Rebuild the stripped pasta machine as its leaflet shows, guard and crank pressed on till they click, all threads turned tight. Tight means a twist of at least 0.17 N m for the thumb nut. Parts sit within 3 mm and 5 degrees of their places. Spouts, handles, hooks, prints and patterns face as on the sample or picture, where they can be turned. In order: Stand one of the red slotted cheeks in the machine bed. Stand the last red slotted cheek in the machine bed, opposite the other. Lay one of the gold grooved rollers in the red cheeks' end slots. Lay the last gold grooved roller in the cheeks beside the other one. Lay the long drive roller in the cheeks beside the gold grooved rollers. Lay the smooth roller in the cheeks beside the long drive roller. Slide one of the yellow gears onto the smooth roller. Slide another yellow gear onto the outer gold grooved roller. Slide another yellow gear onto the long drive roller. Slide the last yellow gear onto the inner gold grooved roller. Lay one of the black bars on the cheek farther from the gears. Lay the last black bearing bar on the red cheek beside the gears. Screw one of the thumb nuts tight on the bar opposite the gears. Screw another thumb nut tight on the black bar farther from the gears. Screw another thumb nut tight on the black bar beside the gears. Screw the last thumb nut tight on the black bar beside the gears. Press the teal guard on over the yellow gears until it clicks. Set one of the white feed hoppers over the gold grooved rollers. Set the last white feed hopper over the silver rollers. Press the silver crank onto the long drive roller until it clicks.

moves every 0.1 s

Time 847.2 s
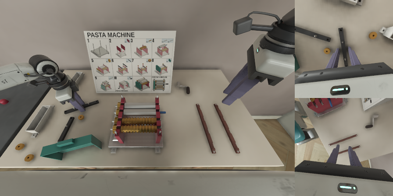C553 R568570306500600500547500588037e628510262 L412622329500600500458500591036e373541266 E500553

hold
L500500500500500500464
hold
hold
hold
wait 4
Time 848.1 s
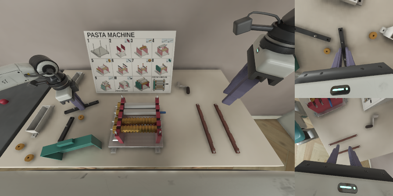C553 R568570306501600500547500588037e628510262 L412622329500600500458500591014e373541266 E500553

L500492500
L501483500
L505470499500499500500
L512460497500496500500
L523459494499492500500
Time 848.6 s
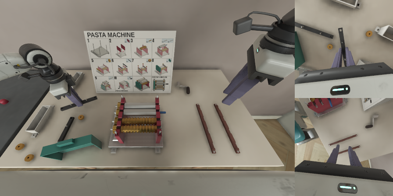C553 R568570306501600500547500588037e628510262 L415610328500600501456499590014e372537266 E500553

L533463492499488500500
L539468490500485500500
L542472489500485500500e511489519
L543475489500485499500
L544477489499484499500
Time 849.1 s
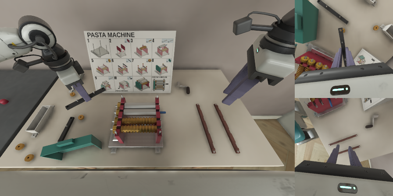C553 R568570306501600500547500588037e628510262 L436592323500600501434499575014e378532275 E500553

L545479488499483499500
L547480488500484500500
L547481488500484500500
L547483488500484499500
L547485488500484499500e533486524
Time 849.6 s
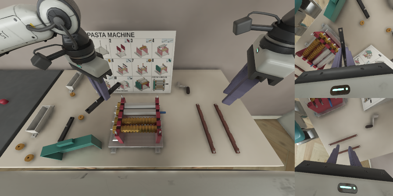C553 R568570306501600500547500588037e628510262 L461582316500600500414500552014e392527289 E500553

L548487487500484499500e537484523
L549488488500484500500
L549490488500484499500
L549492487500484499500
L550494487500484499500
